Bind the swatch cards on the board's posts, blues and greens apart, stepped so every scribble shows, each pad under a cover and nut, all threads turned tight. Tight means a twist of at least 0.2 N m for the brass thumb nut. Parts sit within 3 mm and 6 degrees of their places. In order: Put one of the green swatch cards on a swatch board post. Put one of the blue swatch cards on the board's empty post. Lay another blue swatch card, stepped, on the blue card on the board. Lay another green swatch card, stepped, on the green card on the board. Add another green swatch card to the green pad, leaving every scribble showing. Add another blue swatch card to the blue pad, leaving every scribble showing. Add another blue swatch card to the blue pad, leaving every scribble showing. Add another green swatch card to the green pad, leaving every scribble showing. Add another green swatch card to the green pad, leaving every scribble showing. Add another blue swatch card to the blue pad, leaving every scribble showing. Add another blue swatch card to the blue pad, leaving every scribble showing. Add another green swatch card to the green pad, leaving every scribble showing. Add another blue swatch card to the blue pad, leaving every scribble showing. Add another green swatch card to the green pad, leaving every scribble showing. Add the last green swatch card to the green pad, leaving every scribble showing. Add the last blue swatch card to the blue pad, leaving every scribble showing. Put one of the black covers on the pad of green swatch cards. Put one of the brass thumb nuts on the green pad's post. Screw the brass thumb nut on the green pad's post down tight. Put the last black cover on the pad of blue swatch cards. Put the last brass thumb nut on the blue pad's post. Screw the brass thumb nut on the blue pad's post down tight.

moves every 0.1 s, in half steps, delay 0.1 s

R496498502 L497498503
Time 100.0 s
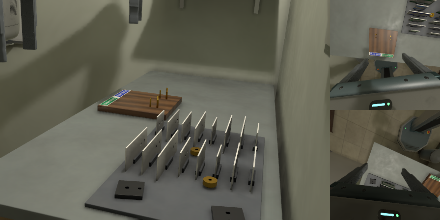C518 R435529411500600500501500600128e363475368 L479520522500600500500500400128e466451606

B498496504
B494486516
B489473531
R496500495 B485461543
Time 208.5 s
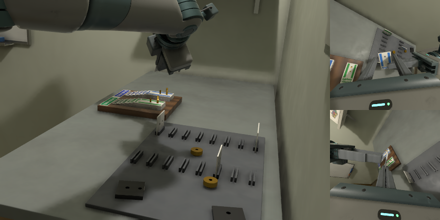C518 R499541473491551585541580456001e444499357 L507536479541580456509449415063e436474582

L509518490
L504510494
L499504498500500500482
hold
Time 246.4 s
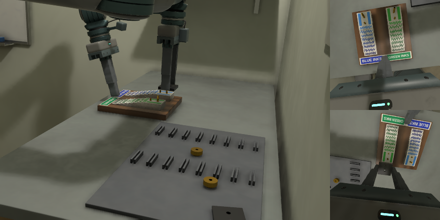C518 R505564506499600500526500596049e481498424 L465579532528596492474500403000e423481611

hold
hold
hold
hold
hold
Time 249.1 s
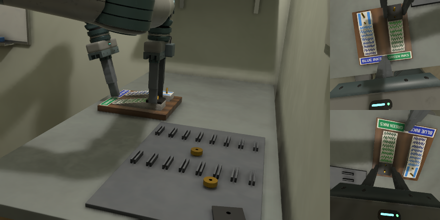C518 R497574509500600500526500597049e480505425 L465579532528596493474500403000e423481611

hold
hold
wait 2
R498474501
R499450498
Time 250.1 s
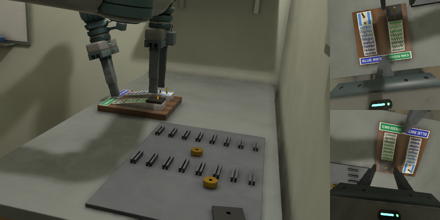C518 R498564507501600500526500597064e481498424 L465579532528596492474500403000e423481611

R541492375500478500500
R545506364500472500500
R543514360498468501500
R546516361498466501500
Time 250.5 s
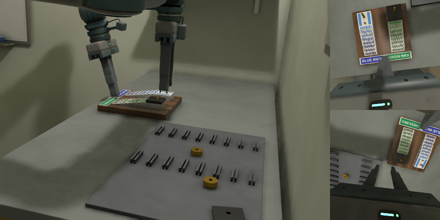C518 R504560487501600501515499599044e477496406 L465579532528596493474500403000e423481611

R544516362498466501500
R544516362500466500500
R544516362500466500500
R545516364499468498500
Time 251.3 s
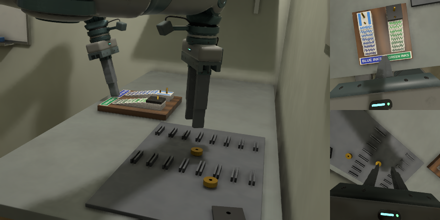C518 R520567440500600501476499597044e462497377 L465579532528596493474500403000e423481611

R501528488
R499512498
hold
hold
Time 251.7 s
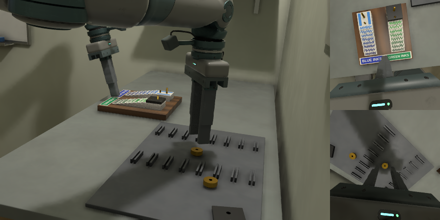C518 R522573435500600500474500597044e461499375 L465579532528596493474500403000e423481611

hold
R496512500
R495524498502500499500
R493532499
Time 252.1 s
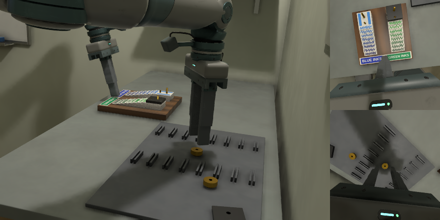C518 R522574435500600500474500597044e461499375 L465579532528596493474500403000e423481611

R496532500
R496528502
R496524502
R498514501
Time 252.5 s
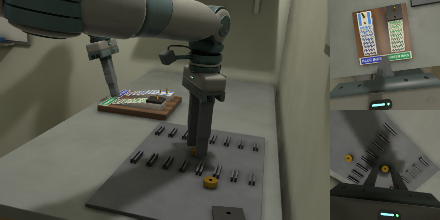C518 R521580435500600501474499597044e461502375 L465579532528596493474500403000e423481611

R498506501500500500460
R498500501500500500460
R496498502500500500473
hold
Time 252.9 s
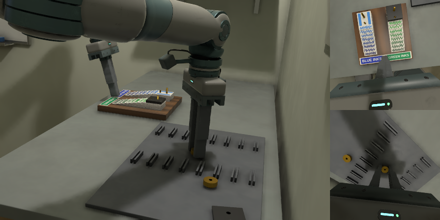C518 R521582435500600501474499597024e461502375 L465579532528596493474500403000e423481611

R496494502
R498474501
R497448503
R495420513
R491408528500498500500
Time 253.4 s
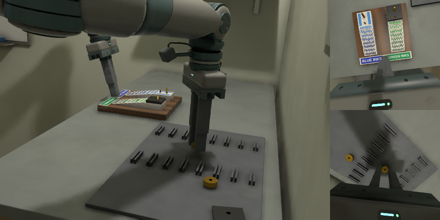C518 R521577435500600501474499597024e461501375 L465579532528596493474500403000e423481611

R481420565500486500500
R471442603498472501500e537482554
R463466633498454501500e549488577
R458480646498438501500e553490590
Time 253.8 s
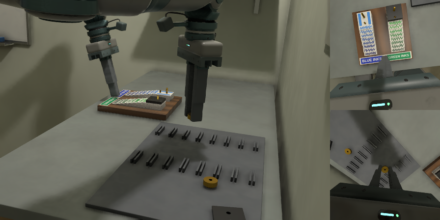C518 R518564447500600500464500593024e464497379 L465579532528596493474500403000e423481611

R456488651500428500500
R456490653500426500500
R456490653502426499500
R456490653502428499500
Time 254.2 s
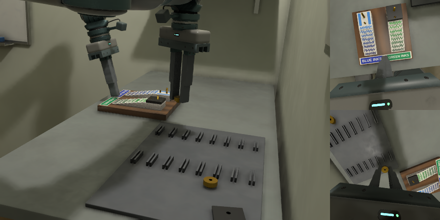C518 R511562474500600500428500570024e473495395 L465579532528596493474500403000e423481611

R456490651500438500500
R457492648500452500500
R461500633500472500500
R466510611
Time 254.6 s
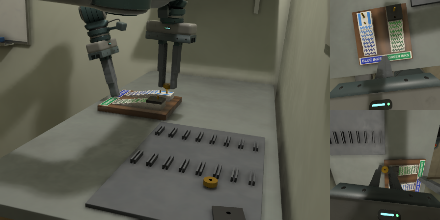C518 R504561500500600499408500540024e480496416 L465579532528596493474500403000e423481611

R477522571
R488530536
R496524511
hold
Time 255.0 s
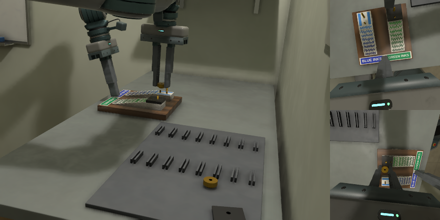C518 R500565513500600500407500538024e481498430 L465579532528596492474500403000e423481611

R497502499
hold
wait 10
R499498498
hold
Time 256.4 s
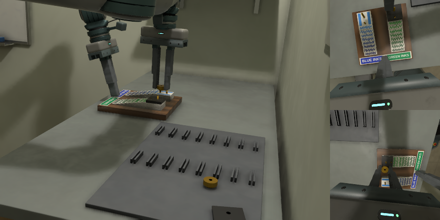C518 R500566513500600500407500538024e481499430 L465579532528596493474500403000e423481611

hold
R498498501
hold
R496498500
R491502491
R487504482
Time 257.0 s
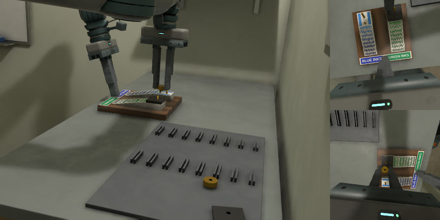C518 R501566512500600500407500538024e481499430 L465579532528596493474500403000e423481611

R486506478502500499500
R487508480
R492508486
R495510494
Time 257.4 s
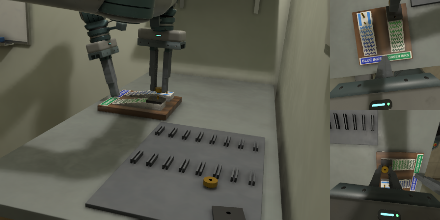C518 R499567509500600501407500538024e481500425 L465579532528596493474500403000e423481611

R497510499
R498510501
R498510501
R497510499
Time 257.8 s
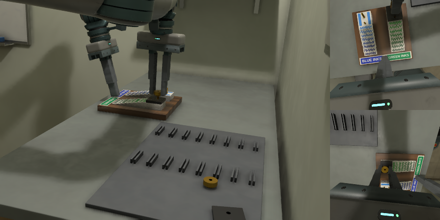C518 R498570508500600501407500538024e481501425 L465579532528596493474500403000e423481611

hold
R497502499500508500500
R498500501500548500500
R498500501500592500500
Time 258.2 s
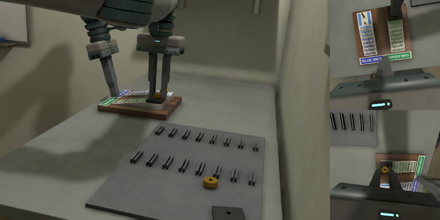C518 R498571508500600501408500539024e481502425 L465579532528596493474500403000e423481611

R498500501500624500500e500506504
R498500501500636500500
R498500501501640502500
R498500501501642502500
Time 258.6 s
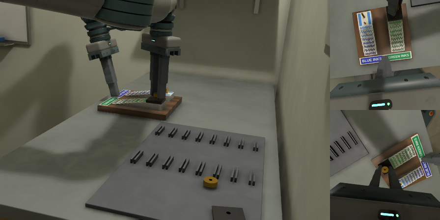C518 R498571508500600500450500586024e481502425 L465579532528596493474500403000e423481611

R498500501501642502500
R498500501500640500500
R497500499500640500500
R497500499500640500500
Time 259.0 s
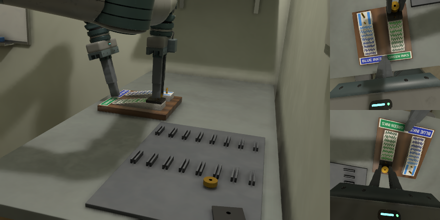C518 R498571509500600500533500594024e480504425 L465579532528596493474500403000e423481611

R497500499500640500500
R497500499500640500500
R497500499502640499500
R497500499503640501500
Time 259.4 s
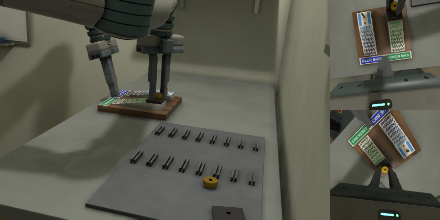C518 R498571509500600500593500537024e480507426 L465579532528596492474500403000e423481611

R497500499501640502500e498512501
R497500499501642502500
R497500499500642500500
R497498499500640500500
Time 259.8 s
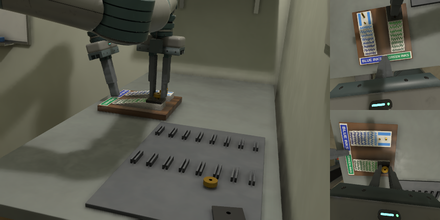C518 R498571509500600501588500453024e480509425 L465579532528596492474500403000e423481611

R497498499501640502500
R497498499501640502500
R497498499501640502500
R497498499501640502500
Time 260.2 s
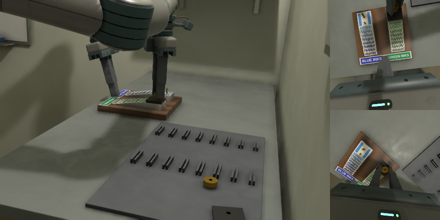C518 R499571509500600500522500402024e479512426 L465579532528596492474500403000e423481611

R497498499501640502500
R497498499500640500500
R497498499500640500500
R497498499500632500500
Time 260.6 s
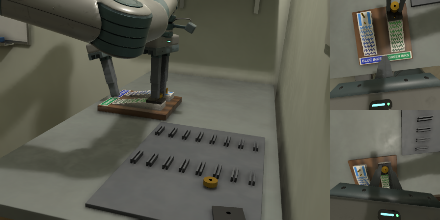C518 R499571508500600500441500420024e478515426 L465579532528596493474500403000e423481611

R497498499500592500500
R497498499500548500500
hold
hold
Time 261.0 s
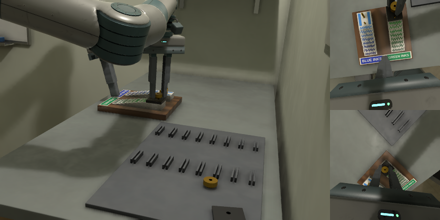C518 R498571508500600500405500468024e478518427 L465579532528596492474500403000e423481611

hold
R496498502500452500514e512444492
R498498501500406500500e518406487
R497498499500374500500
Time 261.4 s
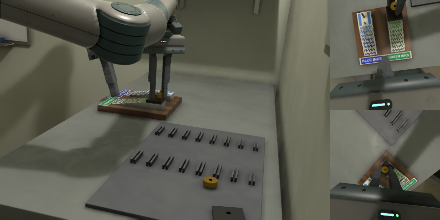C518 R498571508500600500407500463032e478516427 L465579532528596493474500403000e423481611

R499498498500366500500e507454497
R497498499500362500500
R498496501500362500500
R498496501500362500500
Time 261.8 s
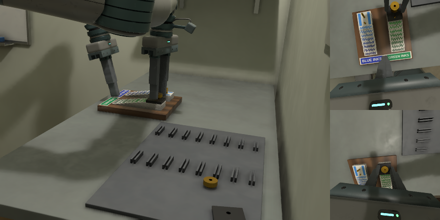C518 R498571508500600500461500408038e480505425 L465579532528596493474500403000e423481611

R498498501500362500500
R498498501500362500500
R498498501502362499500
R498498501502362499500e502486499
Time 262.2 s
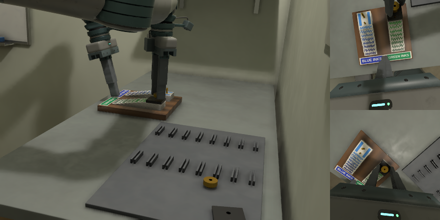C518 R498571508500600500543500410038e480503425 L465579532528596493474500403000e423481611

R498498501500362500500
R497498499499362498500
R496498502500364500500e500504504
R498498501500366500500
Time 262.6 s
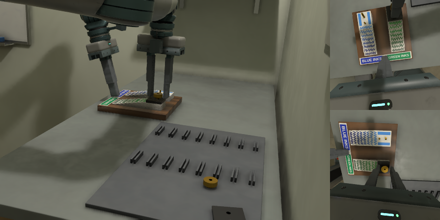C518 R498571508500600500596500473038e481501425 L465579532528596493474500403000e423481611

R498498501500366500500
R498498501499364498500
R498498501499362498500
R497498499499362498500
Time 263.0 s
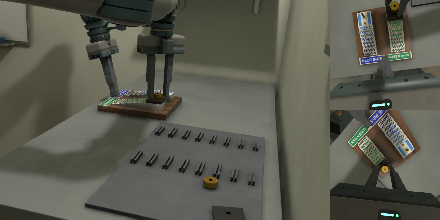C518 R498571508500600500585500553038e481501425 L465579532528596493474500403000e423481611

R497498499500362500500
R497498499500362500500
R498496501500362500500
R498496501499362498500
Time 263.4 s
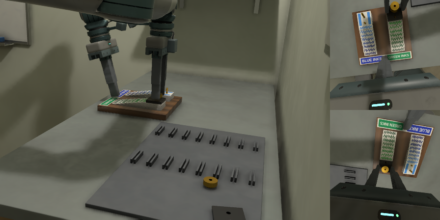C518 R498571508500600501517499599038e481500425 L465579532528596493474500403000e423481611

R498498501499362498500
R496498502499364498500
R498498501500428500500
R498498501500520500475
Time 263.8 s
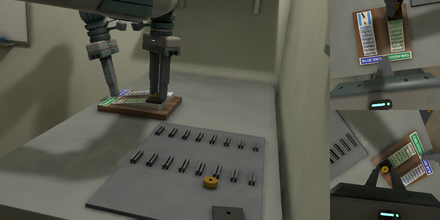C518 R498571509500600501437500578038e481499425 L465579532528596493474500403000e423481611

R497500499500596500500
R497500499500628500500e501504506
R497500499501638502500
R497500499501638502500
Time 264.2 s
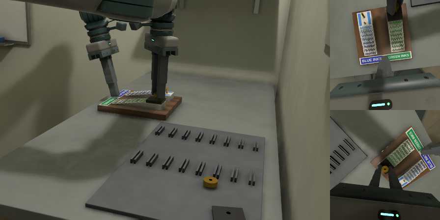C518 R498571509501600501466500594025e481499425 L465579532528596493474500403000e423481611

R497500499501640502500
R496500502500640500500
R496500502501640502500
R496500502501638502500
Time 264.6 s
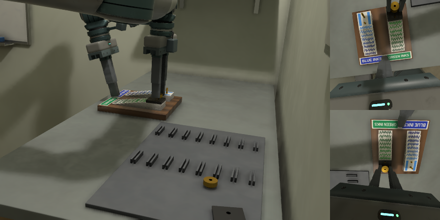C518 R498571508500600500549499587025e481500425 L465579532528596493474500403000e423481611

R498500501501638502500
R498500501500638500500
R498500501500640500500e500506504
R498500501500640500500
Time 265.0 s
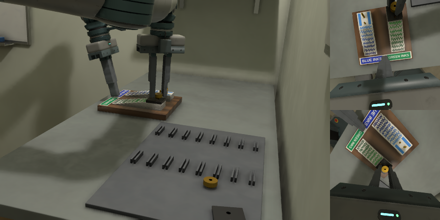C518 R498571508500600500598500521025e481502425 L465579532528596493474500403000e423481611

R498500501501640502500
R498500501501638502500
R498500501501638502500
R498500501500640500500
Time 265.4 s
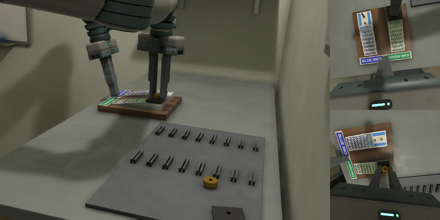C518 R498571508500600500580500440025e480503425 L465579532528596493474500403000e423481611

R498500501500640500500
R498500501502640499500
R498500501502638499500
R498500501500638500500
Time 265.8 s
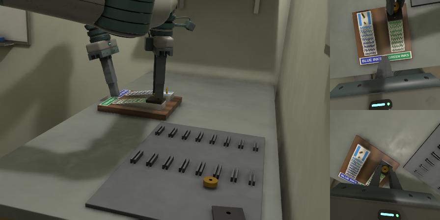C518 R498571509500600500507500400025e480506425 L465579532528596493474500403000e423481611

R498500501500640500500
R498500501500640500500e498508501
R498500501500640500500
R498500501500614500500
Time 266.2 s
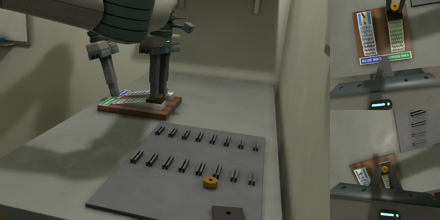C518 R498571509500600500430500429024e480508426 L465579532528596493474500403000e423481611

R497500499500568500500
hold
hold
hold
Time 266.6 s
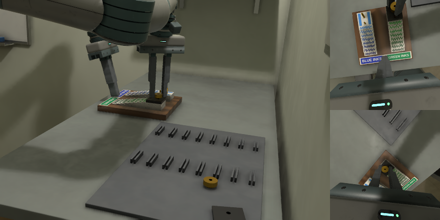C518 R498571509500600500404500472024e480509426 L465579532528596493474500403000e423481611

hold
R498500501500452500513e504476498
R497500499500406500500
R500496500502372499500
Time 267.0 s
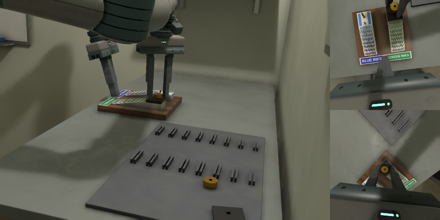C518 R498571509500600500409500458038e480508426 L465579532528596493474500403000e423481611

R498496501500364500500e503480501
R498498501500362500500
R498498501499360498500
R498498501500360500500
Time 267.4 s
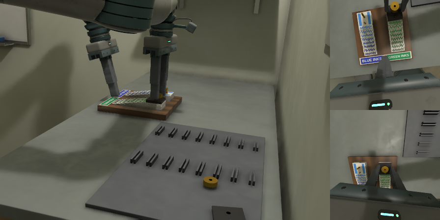C518 R498571508500600500469500405038e480504425 L465579532528596493474500403000e423481611

R498496501502360499500
R498496501500362500500
R497498499500362500500
R498498501499362498500
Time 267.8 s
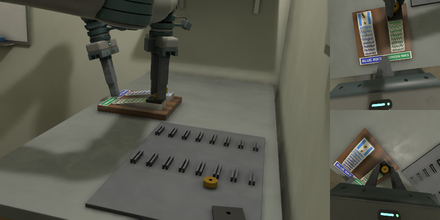C518 R498571509500600500552500414038e481502425 L465579532528596493474500403000e423481611

R498500501500364500500
R498498501500364500500
R498498501500364500500
R498498501500362500500
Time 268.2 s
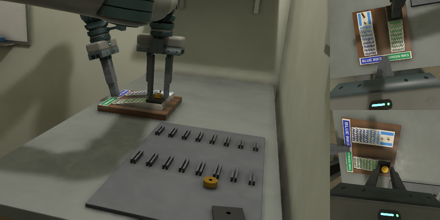C518 R498571509500600500598500481038e481501425 L465579532528596493474500403000e423481611

R497498499500362500500
R497498499500360500500
R497498499500360500500
R498498501500360500500
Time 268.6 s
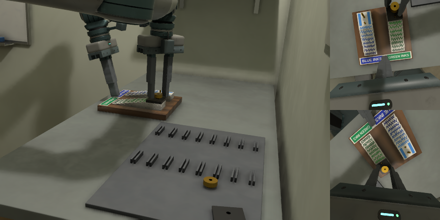C518 R498571508500600500579500561038e481500425 L465579532528596493474500403000e423481611

R498498501500362500500
R498498501500362500500
R498498501499360498500
R498498501501360497500
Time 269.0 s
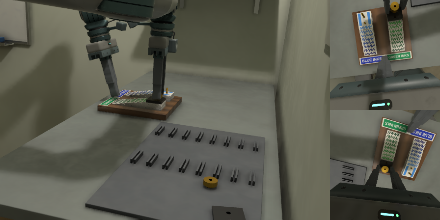C518 R498571509500600500506500600038e481499425 L465579532528596493474500403000e423481611

R497498499500360500500
R497500499500364500500
R498500501500428500500
R498498501500520500475
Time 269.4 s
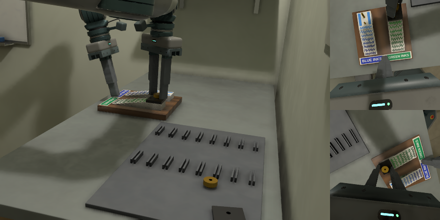C518 R498571508500600501430500572038e481498425 L465579532528596493474500403000e423481611

R498498501500596500500
R497498499500628500500e501504506
R497498499500638500500
R497498499500638500500
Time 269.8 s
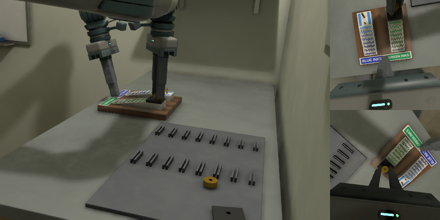C518 R498571509500600501475499597025e481499425 L465579532528596493474500403000e423481611

R498498501500638500500
R498498501500638500500
R498498501500640500500
R498498501501640502500e501506506
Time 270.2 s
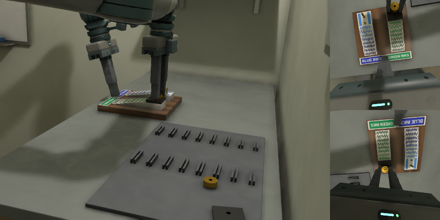C518 R498571508500600500556499583025e481500425 L465579532528596493474500403000e423481611

R498498501501638502500
R498500501501638502500
R498500501500638500500
R498500501500640500500
